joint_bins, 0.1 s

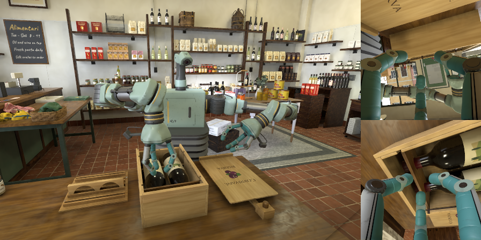R joints 107 17 -95 71 -111 107 54, 595 -69 971, 9 6 -99, -83 56 -4, 31, tips 0 -23 147, 21 12 147, -20 12 147. L joints 77 76 -67 122 -71 65 46, 405 202 973, 14 -81 -57, 91 32 -24, 50, tips 0 33 146, 29 -16 147, -28 -16 147. Torso joints 250. Base. Camera 1143 0 1282, -96 0 -27, 0 100 0

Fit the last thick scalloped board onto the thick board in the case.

128 144 130 142 131 123 113 56 128 128 128 128 128 128 128 128 128 128 128 128 128 128 128 128 90 128 128 128 128 128 128 128 128 128 128 128 128 128
